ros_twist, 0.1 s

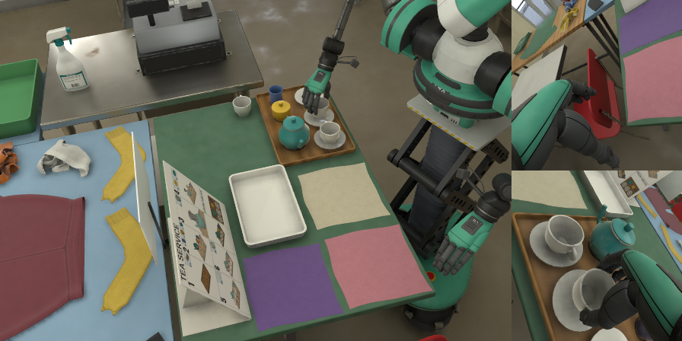R 203 -418 74, -1 1 -100, 96 28 0, 62, tips 15 8 125, 21 85 126, 4 86 125, -13 81 121, -28 82 109. L 400 331 169, 0 1 -100, -100 0 0, 96, tips 15 12 123, 21 -106 124, 4 -106 125, -13 -107 122, -28 -104 102. Base. Camera 1158 661 1282, -35 -58 -73, -81 58 -7

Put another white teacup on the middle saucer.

right_twist: {linear: {x: 0.000, y: -0.008, z: -0.016}, angular: {x: 0.00, y: 0.00, z: 0.00}}
right_gripper: {position: 0.048}
right_thumb: {thumb_x: 0.000, thumb_y: 0.000, thumb_z: 0.000}
right_index: {index_x: 0.000, index_y: 0.000, index_z: 0.000}
right_middle: {middle_x: 0.000, middle_y: 0.000, middle_z: 0.000}
right_ring: {ring_x: 0.000, ring_y: 0.000, ring_z: 0.000}
right_little: {little_x: 0.000, little_y: 0.000, little_z: 0.000}
left_twist: {linear: {x: 0.000, y: 0.000, z: 0.000}, angular: {x: 0.00, y: 0.00, z: 0.00}}
left_gripper: {position: 0.096}
left_thumb: {thumb_x: 0.000, thumb_y: 0.000, thumb_z: 0.000}
left_index: {index_x: 0.000, index_y: 0.000, index_z: 0.000}
left_middle: {middle_x: 0.000, middle_y: 0.000, middle_z: 0.000}
left_ring: {ring_x: 0.000, ring_y: 0.000, ring_z: 0.000}
left_little: {little_x: 0.000, little_y: 0.000, little_z: 0.000}
cmd_vel: {linear: {x: 0.000, y: 0.000}, angular: {z: 0.00}}
